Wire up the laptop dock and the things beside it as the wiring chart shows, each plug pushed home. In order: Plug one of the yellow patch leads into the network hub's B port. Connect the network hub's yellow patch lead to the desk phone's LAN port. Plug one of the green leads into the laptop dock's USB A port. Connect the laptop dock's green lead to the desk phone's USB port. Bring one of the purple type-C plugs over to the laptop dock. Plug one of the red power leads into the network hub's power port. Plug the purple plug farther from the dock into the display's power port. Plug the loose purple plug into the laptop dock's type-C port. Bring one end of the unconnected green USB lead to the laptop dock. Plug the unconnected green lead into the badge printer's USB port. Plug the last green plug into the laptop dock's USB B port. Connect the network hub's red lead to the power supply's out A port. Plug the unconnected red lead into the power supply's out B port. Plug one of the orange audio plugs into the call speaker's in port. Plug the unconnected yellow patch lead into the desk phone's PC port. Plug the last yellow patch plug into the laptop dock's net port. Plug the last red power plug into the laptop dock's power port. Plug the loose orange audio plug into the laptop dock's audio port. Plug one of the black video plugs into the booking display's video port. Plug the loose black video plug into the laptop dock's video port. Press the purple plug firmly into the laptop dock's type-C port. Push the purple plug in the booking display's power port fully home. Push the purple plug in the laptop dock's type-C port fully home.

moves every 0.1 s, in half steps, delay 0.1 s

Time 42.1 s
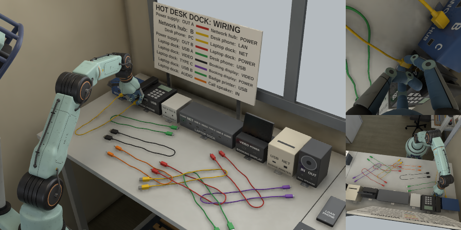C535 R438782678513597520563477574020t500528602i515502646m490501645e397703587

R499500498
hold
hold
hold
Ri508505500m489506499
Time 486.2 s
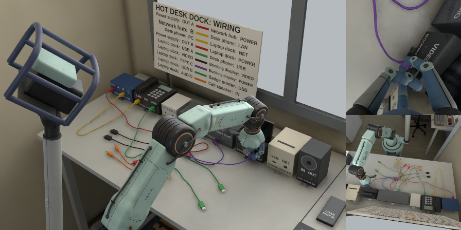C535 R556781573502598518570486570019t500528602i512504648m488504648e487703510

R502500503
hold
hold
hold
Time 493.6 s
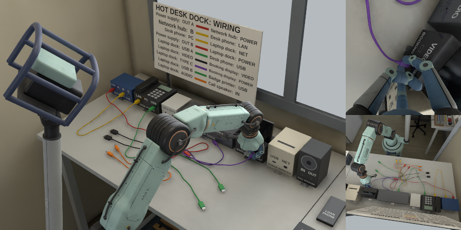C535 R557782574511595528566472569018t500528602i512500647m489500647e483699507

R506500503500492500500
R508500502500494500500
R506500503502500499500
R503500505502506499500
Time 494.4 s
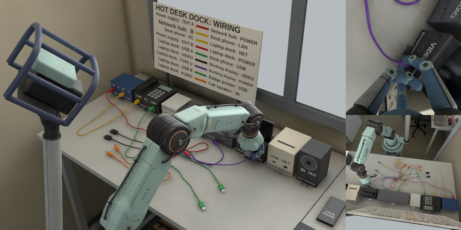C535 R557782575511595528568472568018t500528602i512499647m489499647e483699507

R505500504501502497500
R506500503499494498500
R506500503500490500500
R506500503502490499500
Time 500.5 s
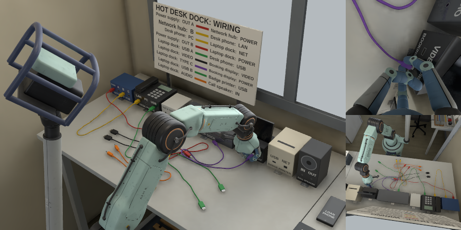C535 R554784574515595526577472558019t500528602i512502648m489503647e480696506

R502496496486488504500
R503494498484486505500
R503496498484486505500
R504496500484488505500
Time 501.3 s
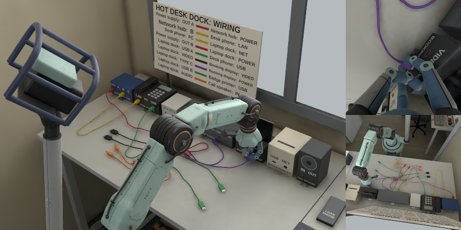C535 R555782572507599508567489574018t500528602i512503648m489503647e485703512

hold
hold
R500502500504500495500
R501504502509500492500
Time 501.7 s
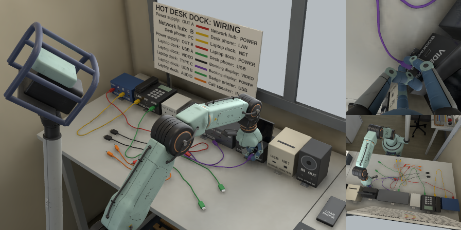C535 R555783573507599508567489574019t500529602i512503648m489503647e486704512

R501502502508500493500
R504502502505500497500
hold
R502500503502500499500
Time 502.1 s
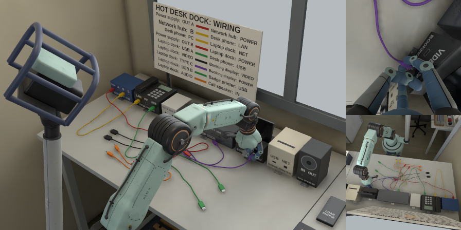C535 R556783573511599513566483573019t500529602i512502648m489502647e484701511

hold
hold
hold
R501498502
R501496502
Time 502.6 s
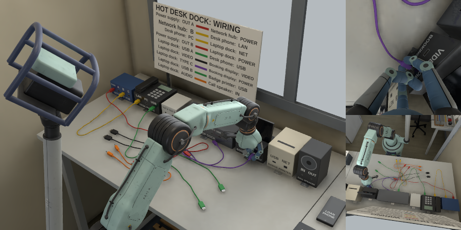C535 R556783573511598514566482573018t500528602i512502648m489502647e484701511

hold
R503496501
R503496501
R501496502
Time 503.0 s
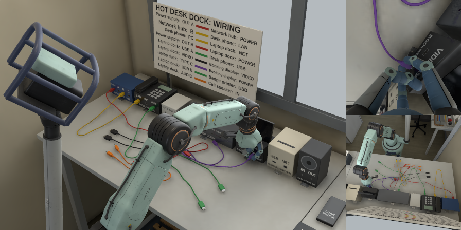C535 R556783573511598514566482573018t500529602i512502648m489502647e484701511

R501496502
hold
hold
hold
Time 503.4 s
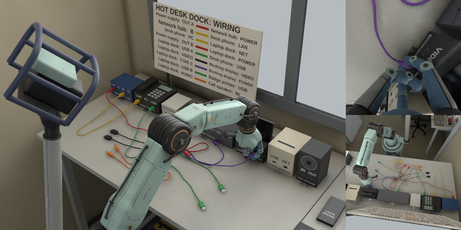C535 R556782573511598513566482573018t500528602i512502648m489502647e484701511

R501498502502500496500
R501498502506500494500
R504496502508500493500
R504496502508500493500
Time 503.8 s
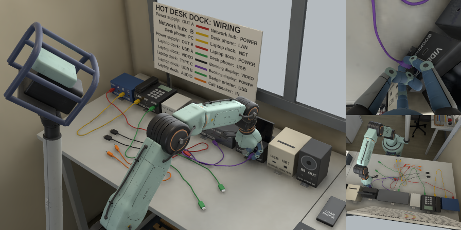C535 R556782573513598515566480572018t500529602i512502648m489502647e483700510

hold
hold
hold
Ri493504499m506504500
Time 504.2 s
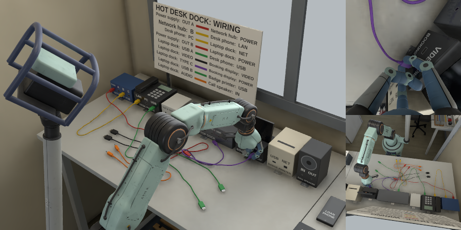C535 R556782574516597518565476572018t500528602i512501647m489501647e482698509

Ri489507498m510507500
Ri484509496m514509499
Ri480508493m519507495
Ri477505489m523503490
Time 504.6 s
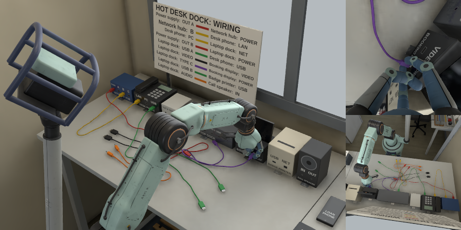C535 R556782574516597518565476572021t500528602i511506649m487507650e482698509

Ri476502487
hold
hold
hold
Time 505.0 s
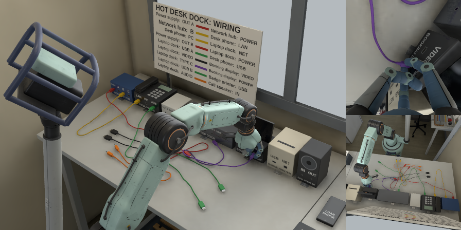C535 R556782574516597518565476572022t500529602i509507647m486510651e482698509

hold
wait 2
R502500503502504499500
R501500506502510499500
R501500506502512499500
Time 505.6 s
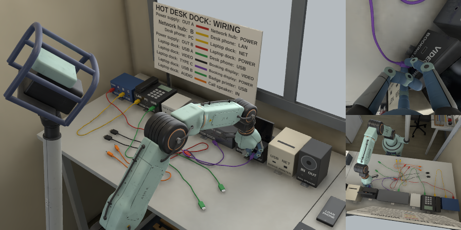C535 R556782574516597518566475571021t500528602i509506647m486510651e482698509

R502500508503510498500
hold
hold
hold
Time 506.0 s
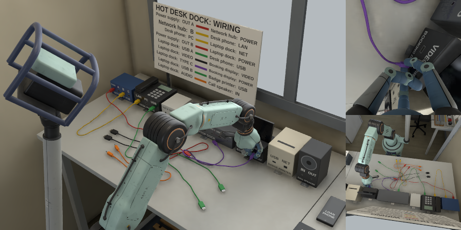C535 R556782574518597518571474566021t500529602i508505647m486510651e481698509

hold
R500498504498500492500
R499498505495500487500
R497498506494500485500
R497498506494500485500
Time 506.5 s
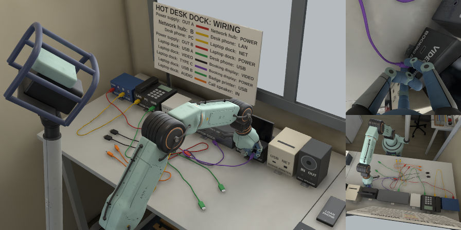C535 R556782574523596516570472566021t500528602i508506647m486510651e480697509

R499498505497500490500
hold
hold
R500498504
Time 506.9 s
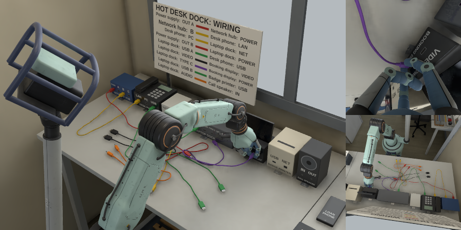C535 R555782574529595513568470567021t500529602i508506646m486510651e478696509

hold
hold
R502498503502496499500
R504498502502492499500
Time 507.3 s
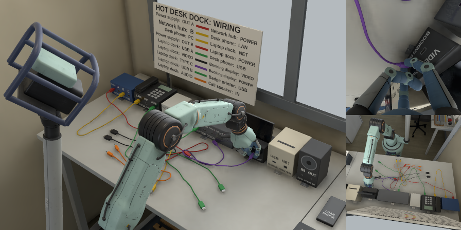C535 R555782574529595513568470567021t500528602i508506646m486510651e478696509

R504498502501492497500
R503498505501494497500
R501498506502500499500
R501498506502504499500
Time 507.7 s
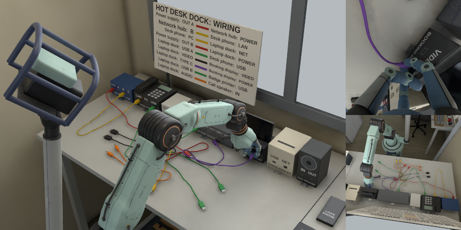C535 R556782574529595514565469570021t500529602i508506646m485510651e478696509

R502498508502508499500
R501498509502508499500
R501498509503508498500
R502498508503508498500
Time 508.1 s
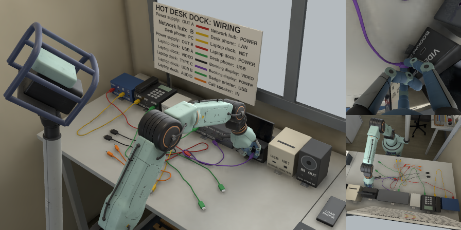C535 R555782575530594513568469566021t500528602i508505646m485510651e477696509

R503498505502500499500
R503498505502494499500
R505498504501492497500
R505498504499492498500
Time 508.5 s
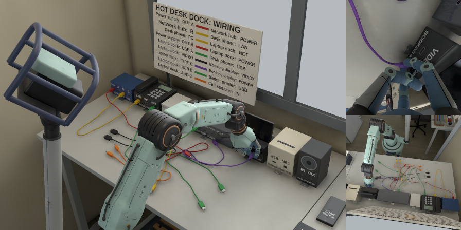C535 R555782575531594514569468565021t500529602i507505646m485509651e477696509

hold
R503498505502500499500
hold
hold
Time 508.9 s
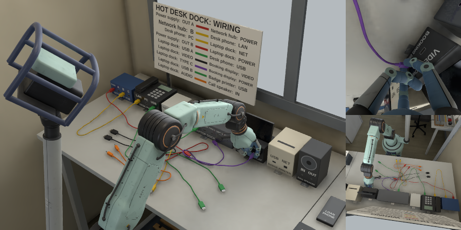C535 R556782575530594514567468567020t500528602i507505646m485509651e477696509

hold
R501498506498500497500
R500498507495500491500
R499498510494498490500
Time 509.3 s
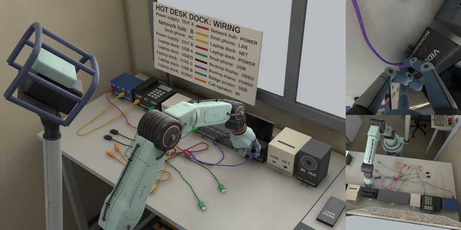C535 R556782575532594512567468567021t500529602i507505646m485510651e477696509

R499498510495498491500
R501498506498496497500
R503498505
hold
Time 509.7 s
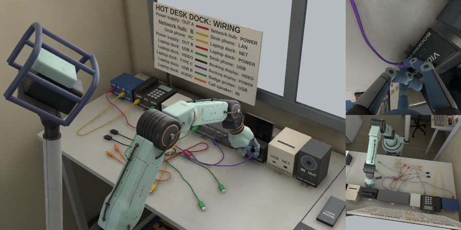C535 R555782575536593510565468569020t500528602i507505646m485509651e476696510

R502498508502502499500
hold
R501498506501500497500
hold
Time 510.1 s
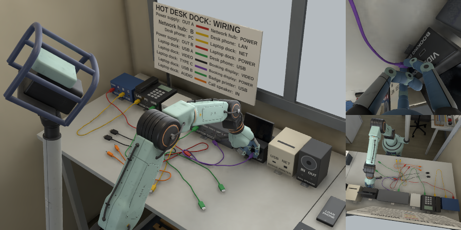C535 R555782575536593509566468568020t500529602i507505646m485509651e476696510

hold
hold
R503498505502496499500
R505498504502494499500
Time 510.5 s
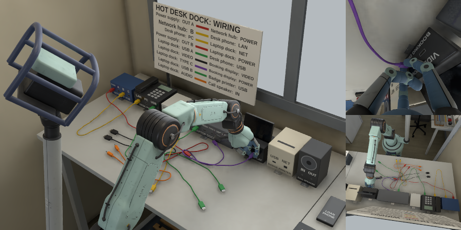C535 R555782575536593509565468569020t500528602i507505646m485509651e476696510

R505498504500492500500
R504498507500494500500
R504498507502500499500
R502498508502504499500
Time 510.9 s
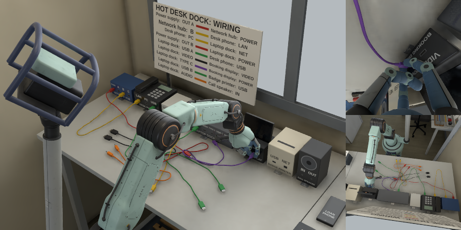C535 R556782575536593510563468571020t500529602i507505646m485509651e476696510

R501498509502506499500
R502498511502508499500
R503498510502510499500
R503498510502508499500
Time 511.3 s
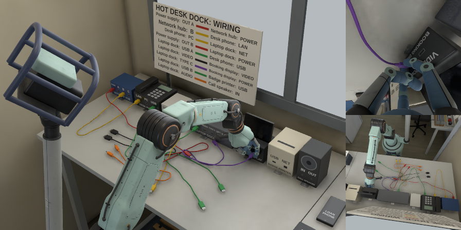C535 R556782575536593509567468567020t500528602i507504646m485508651e476696510

R502498508502500499500
R504498507500492500500
R505498504499490498500i501501502
R505498504501492497500i501501503
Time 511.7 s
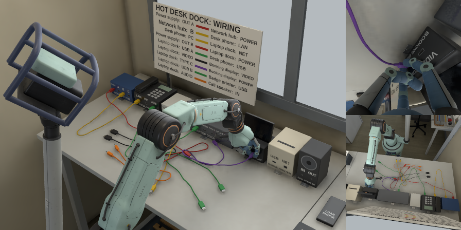C535 R556782576536593508567468567020t500528602i507503645m485508651e477697511

Ri500502503
R500502507i494504501
R498502508500500500500i488504497
Ri483503493
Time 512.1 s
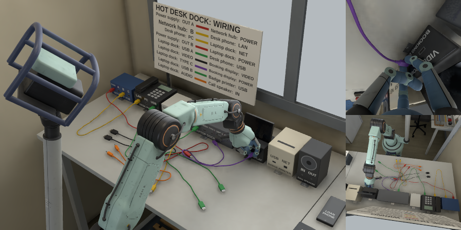C535 R556782575537593509565467569020t500529602i513504650m489506649e477696510

hold
hold
hold
R500500504505496504500i485502494
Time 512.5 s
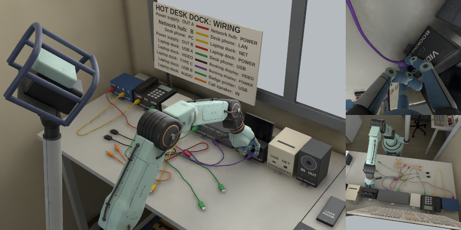C535 R556782575537593509565468568020t500528602i512505649m488506649e477696510

R503500501508494509500
R506500499512494512500
R506500499511492510500
R504500500507494508500
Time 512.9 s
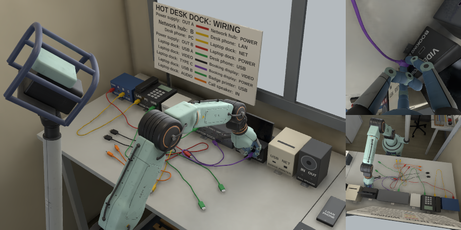C535 R556782575530594516565468569020t500529602i513506650m490506649e478696509

hold
hold
hold
R500500500502500499500
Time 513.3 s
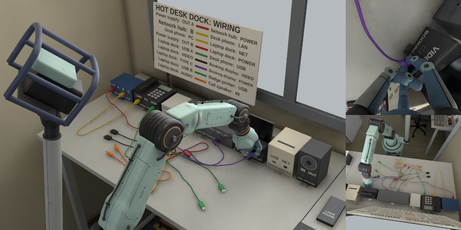C535 R557782575527594518565468569021t500528602i514506650m491507649e478696508

R499500498
R501500497501500497500
R501500497502500496500
hold
